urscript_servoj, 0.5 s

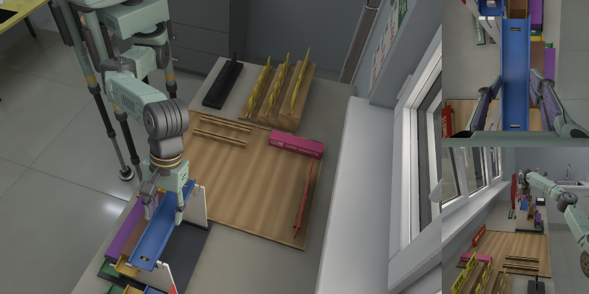R joints 53 114 -86 43 -91 100 53, 815 -380 227, 13 -27 -95, -89 -45 0, 53. Torso joints 617. Base. Camera 1171 -540 897, -47 44 -76, 69 73 0
servoj([0.9261, 1.9830, -1.5010, 0.7572, -1.5862, 1.7369, 0.9271])
rq_move(142)
set_torso([0.617])
set_base([0.000, 0.000, 0.0000])

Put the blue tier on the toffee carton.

servoj([0.9270, 1.9791, -1.5015, 0.7624, -1.5872, 1.7329, 0.9302])
rq_move(154)
set_base([0.000, 0.000, -0.0001])
